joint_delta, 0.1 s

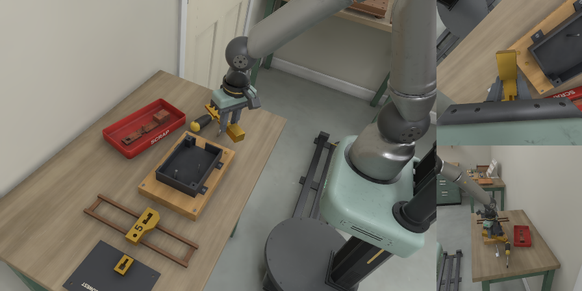R joints -21 20 -3 117 1 43 50, 453 138 93, -1 0 -100, 54 84 -1, 26. Torso joints 478. Camera 268 756 665, 22 -66 -72, -90 -43 12

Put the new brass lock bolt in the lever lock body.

R489524525447492525455474
